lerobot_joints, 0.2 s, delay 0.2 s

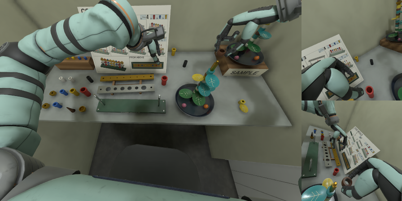R joints 67 56 -11 106 136 -117 53, 485 -173 255, -23 19 -96, 65 76 0, 11, tips 13 22 104, 13 54 105, 6 37 53. L joints 86 52 -50 123 89 -99 125, 498 24 204, 0 -42 -91, -100 -1 0, 21, tips 13 -16 105, 13 -63 105, 5 -36 62. Torso joints 170. Base. Camera 180 9 465, 45 8 -89, 12 -99 -3
{"right_j1.pos": 66.9, "right_j2.pos": 56.2, "right_j3.pos": -10.7, "right_j4.pos": 106.0, "right_j5.pos": 135.8, "right_j6.pos": -117.3, "right_j7.pos": 53.0, "right_grip.pos": 14, "right_thumb_x.pos": 12.8, "right_thumb_y.pos": 22.0, "right_thumb_z.pos": 104.3, "right_index_x.pos": 12.6, "right_index_y.pos": 54.1, "right_index_z.pos": 105.1, "right_middle_x.pos": 5.5, "right_middle_y.pos": 37.4, "right_middle_z.pos": 53.4, "left_j1.pos": 86.1, "left_j2.pos": 52.3, "left_j3.pos": -49.8, "left_j4.pos": 123.2, "left_j5.pos": 89.2, "left_j6.pos": -99.1, "left_j7.pos": 125.3, "left_grip.pos": 26, "left_thumb_x.pos": 12.9, "left_thumb_y.pos": -16.3, "left_thumb_z.pos": 104.7, "left_index_x.pos": 12.6, "left_index_y.pos": -62.7, "left_index_z.pos": 105.2, "left_middle_x.pos": 4.9, "left_middle_y.pos": -36.4, "left_middle_z.pos": 62.4, "t1.pos": 170.4, "forward.pos": 0.0, "left.pos": 0.0, "turn_left.pos": 0.0}

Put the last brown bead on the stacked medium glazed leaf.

{"right_j1.pos": 66.9, "right_j2.pos": 56.9, "right_j3.pos": -10.7, "right_j4.pos": 107.3, "right_j5.pos": 137.0, "right_j6.pos": -116.7, "right_j7.pos": 54.1, "right_grip.pos": 0, "right_thumb_x.pos": 13.7, "right_thumb_y.pos": 31.3, "right_thumb_z.pos": 102.2, "right_index_x.pos": 14.6, "right_index_y.pos": 45.4, "right_index_z.pos": 103.1, "right_middle_x.pos": 5.5, "right_middle_y.pos": 37.5, "right_middle_z.pos": 53.4, "left_j1.pos": 86.1, "left_j2.pos": 52.3, "left_j3.pos": -49.8, "left_j4.pos": 123.2, "left_j5.pos": 89.1, "left_j6.pos": -99.1, "left_j7.pos": 125.3, "left_grip.pos": 26, "left_thumb_x.pos": 12.8, "left_thumb_y.pos": -16.5, "left_thumb_z.pos": 104.6, "left_index_x.pos": 12.5, "left_index_y.pos": -61.9, "left_index_z.pos": 105.1, "left_middle_x.pos": 4.9, "left_middle_y.pos": -36.5, "left_middle_z.pos": 62.7, "t1.pos": 170.5, "forward.pos": 0.1, "left.pos": -0.1, "turn_left.pos": 0.0}
